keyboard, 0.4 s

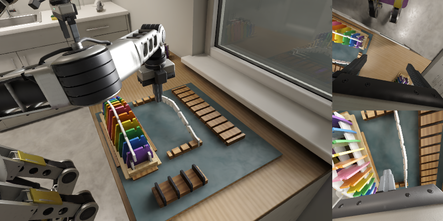R -47 386 568, 0 100 1, 89 -1 46, 0. L -371 234 774, 0 100 0, -64 0 77, 110. Base. Camera 528, -3 61 79, 100 5 0

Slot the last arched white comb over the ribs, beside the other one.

R> d28 f5 w13 z16
